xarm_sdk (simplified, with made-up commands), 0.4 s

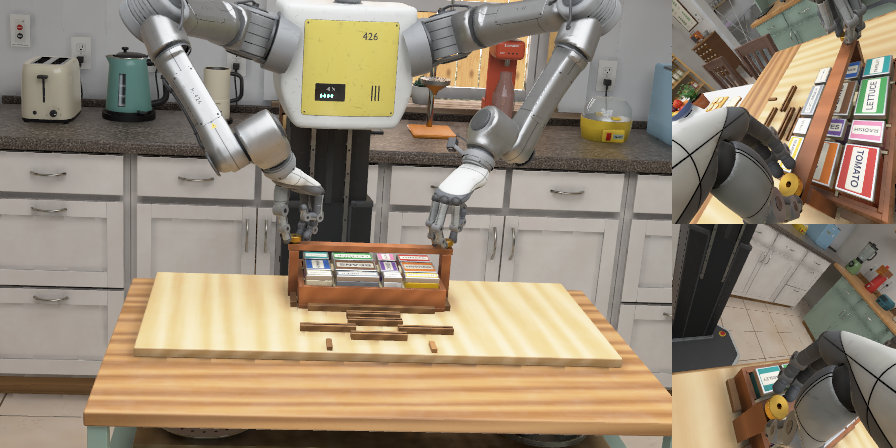R 537 -175 141, 1 1 -100, -59 81 0, 28, tips 15 28 134, 26 73 136, 7 73 135, -11 44 71. L 571 117 141, -1 0 -100, -66 76 0, 28, tips 15 -28 134, 26 -73 135, 7 -73 135, -11 -43 71. Base. Camera 2474 -484 715, -94 19 -27, 18 98 5
right.set_servo_cartesian([536.8, -175.4, 140.8, -179.9, 1.0, -144.0])
right.set_gripper_position(233)
right.move_thumb(14.9, 28.2, 134.2)
right.move_index(25.6, 73.2, 135.7)
right.move_middle(6.9, 72.6, 135.3)
right.move_ring(-10.9, 43.5, 71.2)
left.set_servo_cartesian([571.1, 116.6, 140.9, 180.0, -0.5, -139.1])
left.set_gripper_position(231)
left.move_thumb(14.9, -28.4, 134.0)
left.move_index(26.0, -72.9, 135.2)
left.move_middle(6.8, -72.6, 135.3)
left.move_ring(-10.7, -43.4, 71.4)
base.move(0.0, 0.0, 0.0)

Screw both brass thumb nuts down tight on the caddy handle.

right.set_servo_cartesian([536.4, -174.0, 140.0, -180.0, 0.2, -95.9])
right.set_gripper_position(228)
right.move_thumb(14.7, 29.1, 134.3)
right.move_index(25.6, 72.2, 135.7)
right.move_middle(6.8, 71.8, 135.3)
right.move_ring(-10.9, 43.5, 70.9)
left.set_servo_cartesian([570.3, 118.7, 141.1, 180.1, -0.2, -87.6])
left.set_gripper_position(229)
left.move_thumb(15.3, -28.7, 134.0)
left.move_index(25.9, -72.2, 135.2)
left.move_middle(6.8, -72.1, 134.8)
left.move_ring(-10.7, -43.2, 70.7)
